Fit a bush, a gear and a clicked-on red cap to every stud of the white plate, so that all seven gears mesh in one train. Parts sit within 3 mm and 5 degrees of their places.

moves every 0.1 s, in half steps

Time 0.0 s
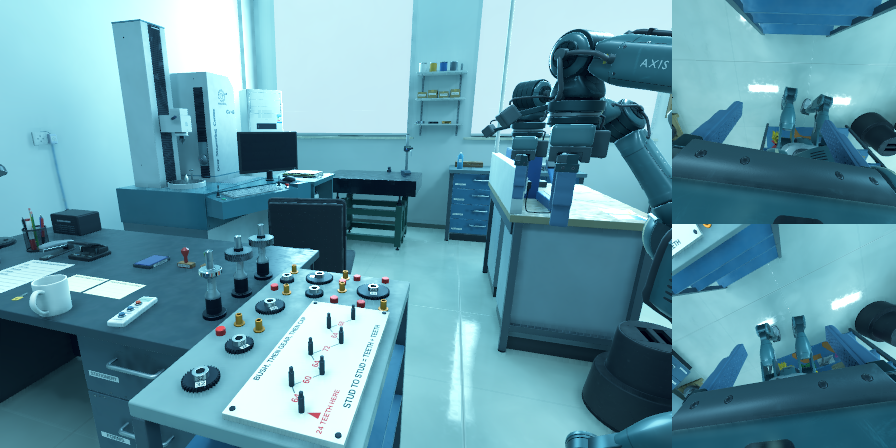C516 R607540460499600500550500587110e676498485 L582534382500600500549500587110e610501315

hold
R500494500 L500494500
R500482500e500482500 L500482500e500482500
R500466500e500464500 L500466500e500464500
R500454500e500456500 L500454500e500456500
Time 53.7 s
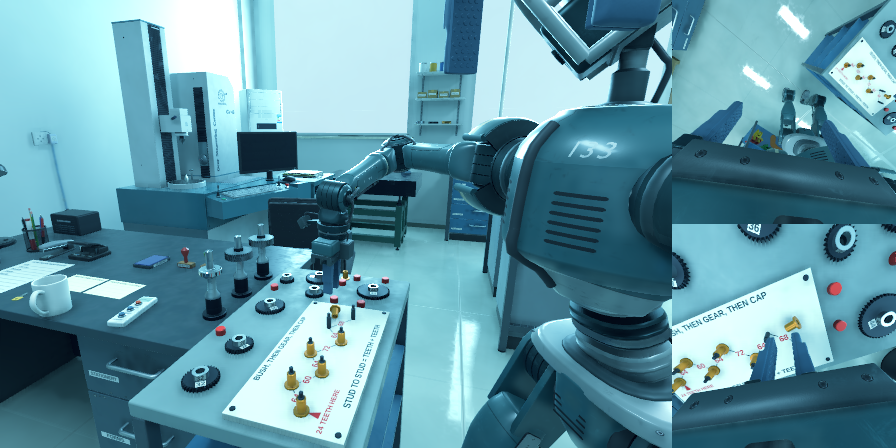C516 R496591441496600507547496588026e542519496 L522493302500600500486500599110e585460265

R501506504514532510500
R501506504514532510500
R502504503513532508500
R502504503513532508500
R501504504514532510500
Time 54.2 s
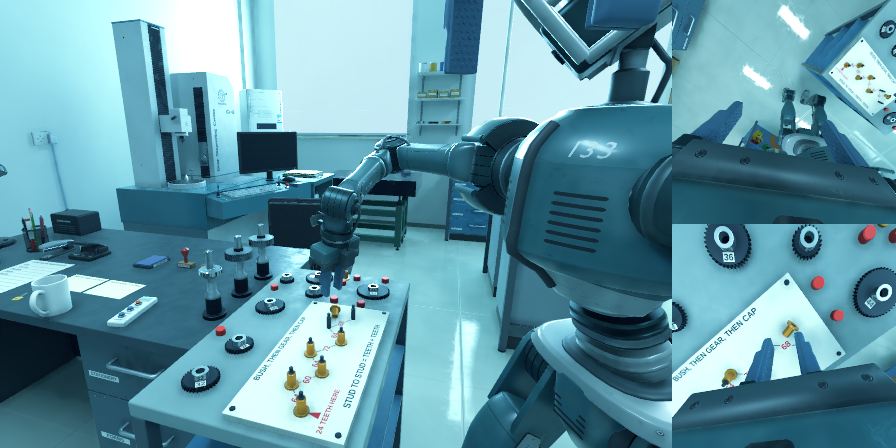C516 R497593442492597522572490569030e537520493 L522493302500600500486500599110e585460265

R502506503514532510500
R502506503513532508500
R501504504513532508500e472500480
R502504503514532510500
R502504503514532510500
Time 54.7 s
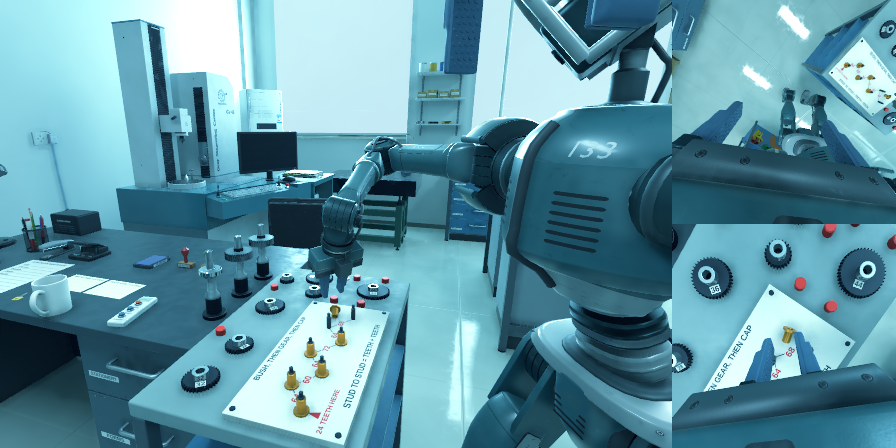C516 R497594443492592537590491542030e530520488 L522493302500600500486500599110e585460265

R502504503513532508500
R502504503513532508500
R502504503513532508500
R504504502513532508500
R504504502513532508500
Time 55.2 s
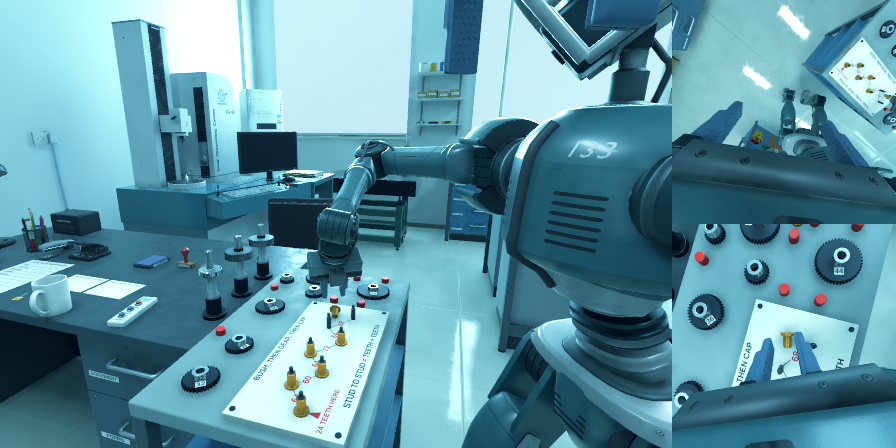C516 R498595444499587550599495511030e523522482 L522493302500600500486500599110e585460265

R504510502513530508500
R504518502510524508500e482506481
R504530499505514504500
R502536499
R500528500500500500500
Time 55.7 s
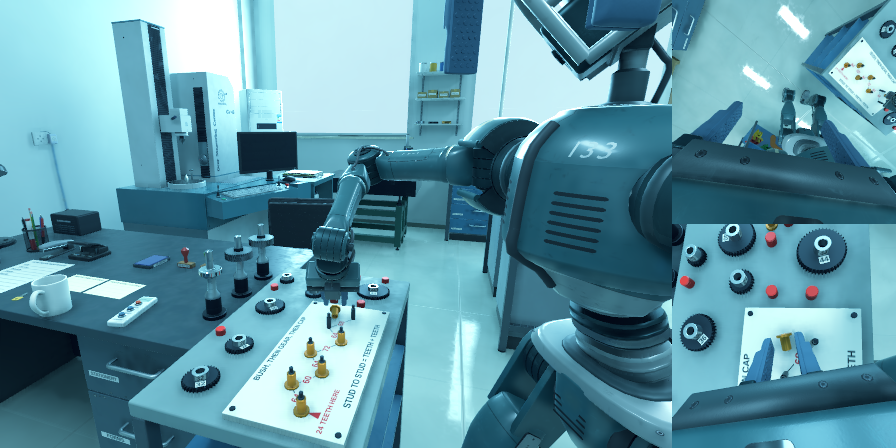C516 R499601444504583556600500493030e519526478 L522493302500600500486500599110e585460265

R500514500
hold
hold
hold
R499512498
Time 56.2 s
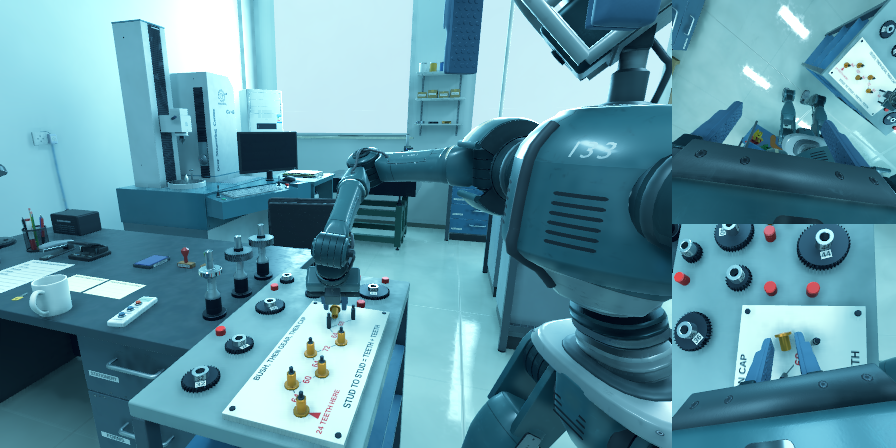C516 R499604444504583556600500493030e519526477 L522493302500600500486500599110e585460265

R499524498
R500528500
R498522501
R500512500
hold
hold
